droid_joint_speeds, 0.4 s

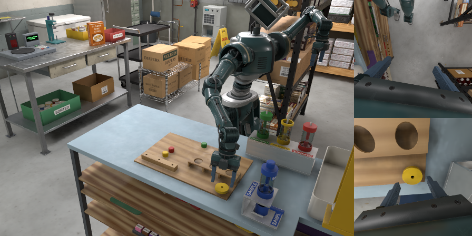R joints 59 72 -73 43 87 -67 38, 405 -714 60, 7 -15 -99, 92 40 0, 69. L joints -15 124 40 129 -51 85 -126, 304 246 351, 0 0 -100, -1 100 0, 110. Torso joints 484. Base. Camera 963 -1516 861, -64 61 -47, 69 73 1

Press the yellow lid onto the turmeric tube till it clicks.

[-0.12, -0.09, 0.02, -0.12, 0.07, 0.12, -0.07, 0.37, 0.00, 0.00, 0.00, 0.00, 0.00, 0.00, 0.00, 0.00, 0.000, 0.000, 0.000, 0.000]
